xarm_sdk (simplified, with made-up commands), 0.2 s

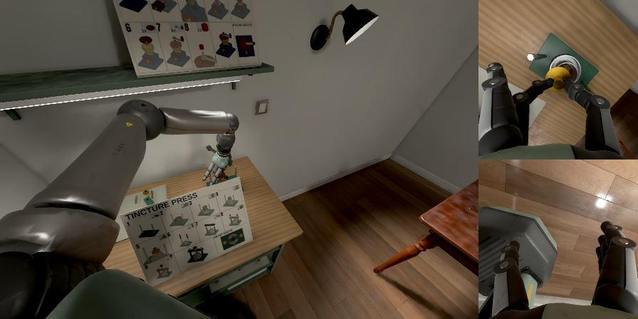R 67 -351 461, 9 -12 -99, -43 -90 7, 126, tips 0 -75 145, 23 74 147, 0 74 147, -23 74 147. L 644 323 1001, 8 22 -97, 95 -31 0, 12, tips 0 16 144, 23 -89 140, 0 -14 146, -23 -90 140. Base. Head 20 41. Camera 133 29 1585, 71 26 -65, 35 -94 0
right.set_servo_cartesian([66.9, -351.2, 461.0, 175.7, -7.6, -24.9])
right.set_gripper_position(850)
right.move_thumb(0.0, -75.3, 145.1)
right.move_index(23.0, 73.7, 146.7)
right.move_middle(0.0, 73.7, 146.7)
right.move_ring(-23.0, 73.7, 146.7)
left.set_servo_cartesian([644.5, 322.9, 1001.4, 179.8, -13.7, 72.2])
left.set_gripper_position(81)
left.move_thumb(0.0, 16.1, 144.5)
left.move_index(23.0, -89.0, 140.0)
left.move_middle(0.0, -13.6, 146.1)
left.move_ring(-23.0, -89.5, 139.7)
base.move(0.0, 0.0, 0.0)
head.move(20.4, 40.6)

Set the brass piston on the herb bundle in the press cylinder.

right.set_servo_cartesian([66.8, -350.7, 460.9, 175.7, -7.7, -24.9])
right.move_index(23.0, 73.6, 146.8)
right.move_middle(0.0, 73.6, 146.8)
right.move_ring(-23.0, 73.6, 146.8)
left.set_servo_cartesian([651.8, 329.7, 997.4, 179.6, -15.1, 75.7])
left.set_gripper_position(2)
left.move_thumb(0.0, 4.9, 140.1)
left.move_index(23.0, -89.3, 140.0)
left.move_middle(0.0, 4.3, 138.5)
left.move_ring(-23.0, -89.7, 139.6)
base.move(0.0, 0.2, 0.0)
